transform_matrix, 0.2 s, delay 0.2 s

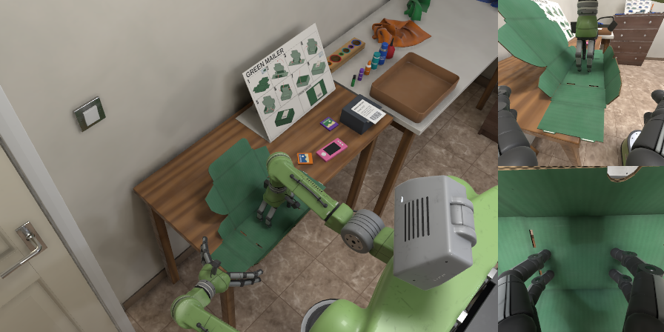R 536 -180 797, 1 0 -100, -4 100 0, 89, tips 19 -53 146, 18 53 147, -18 53 146, -18 -53 147. L 503 59 844, 22 -92 -32, -97 -22 -5, 126, tips 18 101 127, 18 -101 129, -18 -102 129, -18 102 129. Base. Camera -2 523 2182, 42 -45 -79, -72 -69 0
right matrix: -0.999 -0.039 0.009 0.536 -0.039 0.999 0.003 -0.180 -0.009 0.003 -1.000 0.797; gripper: 0.089; thumb: 0.019 -0.053 0.146; index: 0.018 0.053 0.147; middle: -0.018 0.053 0.146; ring: -0.018 -0.053 0.147
left matrix: 0.019 -0.975 0.223 0.503 -0.322 -0.217 -0.922 0.059 0.947 -0.054 -0.318 0.844; gripper: 0.126; thumb: 0.018 0.101 0.127; index: 0.018 -0.101 0.129; middle: -0.018 -0.102 0.129; ring: -0.018 0.102 0.129
base: 0.000 0.000 0.000

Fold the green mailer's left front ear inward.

right matrix: -0.999 -0.038 0.001 0.535 -0.038 0.999 0.003 -0.180 -0.001 0.002 -1.000 0.784; gripper: 0.094; index: 0.018 0.058 0.148; middle: -0.018 0.052 0.146; ring: -0.018 -0.056 0.147
left matrix: -0.104 -0.950 0.296 0.514 -0.379 -0.237 -0.894 0.034 0.919 -0.205 -0.336 0.829; index: 0.018 -0.102 0.128; middle: -0.018 -0.102 0.128
